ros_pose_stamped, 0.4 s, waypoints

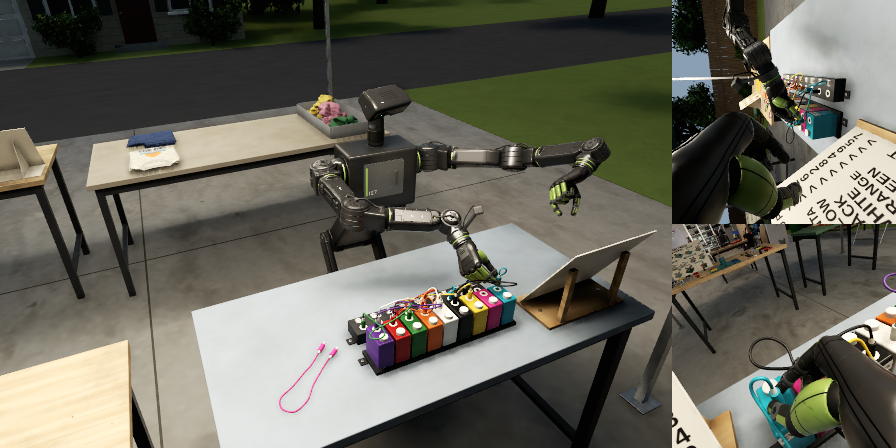R 660 106 136, 52 59 -62, 75 -66 0, 2, tips 16 34 124, 17 56 125, 7 45 63, -10 43 56, -22 42 51. L 602 378 274, 66 -29 -70, 40 92 0, 13, tips 15 -27 124, 16 -66 126, 7 -44 74, -10 -40 66, -21 -39 59. Base. Camera 1524 -659 935, -83 27 -49, 33 94 -4
right_pose: {position: {x: 0.6605, y: 0.1062, z: 0.1362}, orientation: {x: -0.819, y: -0.370, z: -0.400, w: 0.180}}
right_gripper: {position: 0.0017}
right_thumb: {thumb_x: 0.0159, thumb_y: 0.0339, thumb_z: 0.1241}
right_index: {index_x: 0.0167, index_y: 0.0562, index_z: 0.1254}
right_middle: {middle_x: 0.0067, middle_y: 0.0451, middle_z: 0.0630}
right_ring: {ring_x: -0.0098, ring_y: 0.0430, ring_z: 0.0559}
right_little: {little_x: -0.0219, little_y: 0.0419, little_z: 0.0511}
left_pose: {position: {x: 0.6021, y: 0.3779, z: 0.2737}, orientation: {x: 0.186, y: 0.902, z: -0.080, w: 0.380}}
left_gripper: {position: 0.0130}
left_thumb: {thumb_x: 0.0150, thumb_y: -0.0271, thumb_z: 0.1242}
left_index: {index_x: 0.0155, index_y: -0.0665, index_z: 0.1255}
left_middle: {middle_x: 0.0067, middle_y: -0.0437, middle_z: 0.0739}
left_ring: {ring_x: -0.0096, ring_y: -0.0401, ring_z: 0.0660}
left_little: {little_x: -0.0211, little_y: -0.0388, little_z: 0.0595}
base: {forward: 0.0000, left: 0.0000, turn_left: 0.000}

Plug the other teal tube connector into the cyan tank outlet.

right_pose: {position: {x: 0.6585, y: 0.1085, z: 0.1308}, orientation: {x: -0.819, y: -0.370, z: -0.400, w: 0.180}}
right_gripper: {position: 0.0000}
right_thumb: {thumb_x: 0.0181, thumb_y: 0.0483, thumb_z: 0.1187}
right_index: {index_x: 0.0189, index_y: 0.0408, index_z: 0.1194}
right_middle: {middle_x: 0.0067, middle_y: 0.0445, middle_z: 0.0635}
right_ring: {ring_x: -0.0100, ring_y: 0.0424, ring_z: 0.0560}
right_little: {little_x: -0.0214, little_y: 0.0415, little_z: 0.0511}
left_pose: {position: {x: 0.6021, y: 0.3780, z: 0.2736}, orientation: {x: 0.187, y: 0.902, z: -0.080, w: 0.380}}
left_gripper: {position: 0.0131}
left_thumb: {thumb_x: 0.0150, thumb_y: -0.0277, thumb_z: 0.1242}
left_index: {index_x: 0.0154, index_y: -0.0667, index_z: 0.1255}
left_middle: {middle_x: 0.0066, middle_y: -0.0439, middle_z: 0.0736}
left_ring: {ring_x: -0.0096, ring_y: -0.0402, ring_z: 0.0660}
left_little: {little_x: -0.0209, little_y: -0.0387, little_z: 0.0595}
base: {forward: 0.0001, left: -0.0001, turn_left: 0.000}
